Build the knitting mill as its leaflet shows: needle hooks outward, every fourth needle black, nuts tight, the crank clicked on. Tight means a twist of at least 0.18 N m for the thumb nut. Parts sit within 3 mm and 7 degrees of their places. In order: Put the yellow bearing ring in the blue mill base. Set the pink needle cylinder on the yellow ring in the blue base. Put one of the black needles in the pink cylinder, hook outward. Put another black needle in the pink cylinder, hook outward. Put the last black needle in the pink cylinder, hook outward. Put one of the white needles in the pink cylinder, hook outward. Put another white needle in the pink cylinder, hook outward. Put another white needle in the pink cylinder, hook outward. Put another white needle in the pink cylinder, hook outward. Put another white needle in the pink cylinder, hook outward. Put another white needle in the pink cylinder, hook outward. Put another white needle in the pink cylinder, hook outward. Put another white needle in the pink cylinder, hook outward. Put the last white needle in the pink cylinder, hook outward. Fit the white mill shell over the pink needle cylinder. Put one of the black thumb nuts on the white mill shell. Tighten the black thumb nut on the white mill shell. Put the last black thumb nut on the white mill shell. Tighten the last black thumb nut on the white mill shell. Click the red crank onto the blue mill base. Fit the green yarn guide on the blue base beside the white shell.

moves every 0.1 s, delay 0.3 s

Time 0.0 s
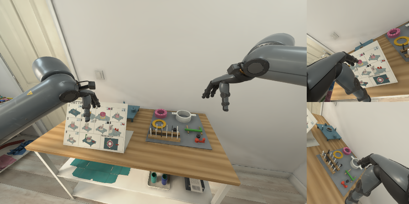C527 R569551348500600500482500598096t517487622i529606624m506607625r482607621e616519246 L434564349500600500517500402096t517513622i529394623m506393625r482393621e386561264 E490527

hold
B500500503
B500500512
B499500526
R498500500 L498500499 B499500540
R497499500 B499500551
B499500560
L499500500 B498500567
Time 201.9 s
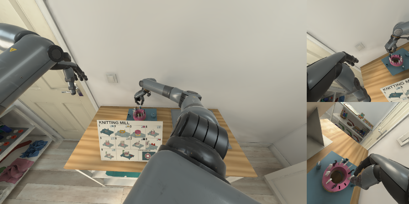C542 R478652410507600500402507520000t524535624i524556623m506544575r487541567e554581341 L418565351500600500514500401096t517513622i529394623m506393625r482393621e418546241 E442542

R549507468500536501500e550503457
R552507470500538501500i500501501e545523445
R556506471501540501500i500502501e537532437
R559506471501541500500e528533434
R559507470501541500500i500502501e518529435
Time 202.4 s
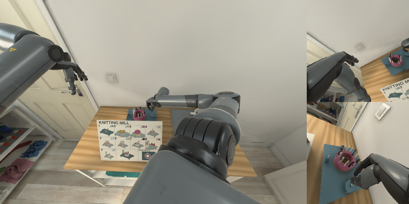C542 R504655394503600496434505575000t524535624i524557624m506544575r487541567e583577322 L418564351500600500514500401096t517513622i529394623m506393625r482393621e417546241 E442542

R558508470501541499500e510525438
R557508469501541499500e504521442
R557508469501541499500e499518446
R558509469500541499500e495516450
R558509468500541499500e491514455
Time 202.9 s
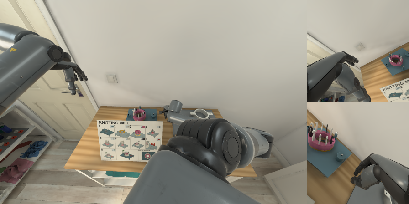C542 R538658376499600498511502599000t524535624i525559625m506544575r487541567e593590288 L418565351500600500514500401096t517513622i529394623m506393625r482393621e417546241 E442542

R557509468500541499500t500499500e489512460
R557509467500541499500e487511466
R557509467499541498500e485511471
R557509467499540498500e484512476
R555509468499540499500e484512481
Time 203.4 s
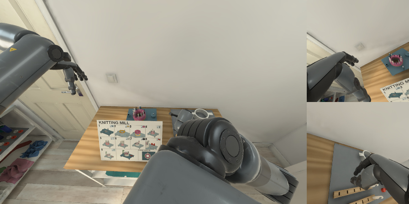C542 R568661360498600500576501565001t524535624i525559625m506544575r487541567e589596264 L418564351500600500514500401096t517513622i529394623m506393625r482393621e417546241 E442542

R554510468499540499500e485512487
R545511472499533499500
R531514480499523499500
R516513488498513500500
hold
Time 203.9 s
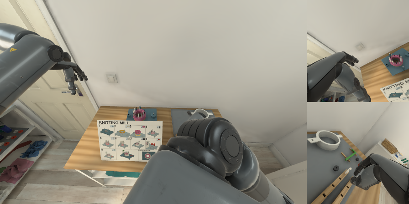C542 R593665346500600501600500509001t524535624i525559625m506544575r487541567e582601255 L418564351500600500514500401096t517513622i529394623m506393625r482393621e417546241 E442542

R501503498
hold
hold
Rt500496500i500503500
hold
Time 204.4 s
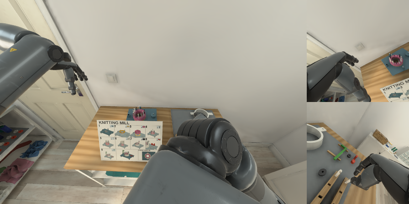C542 R598668343500600500600500498001t524535624i525559625m506544575r487541567e580603255 L418565351500600500514500401096t517513622i529394623m506393625r482393621e417546241 E442542

Rt500497500
Ri500502500
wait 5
R498505501
R497510501501499499500
R498512501
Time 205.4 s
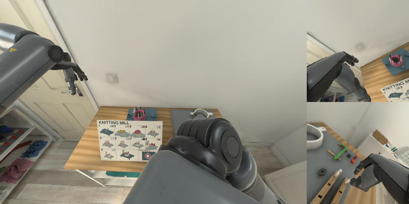C542 R598668343500600500600500498006t524531624i525563625m506544575r487541567e580603255 L418565351500600500514500401096t517513622i529394623m506393625r482393621e417546241 E442542

R500511500500500500500
R500506500
hold
hold
Rt500504500i500497500
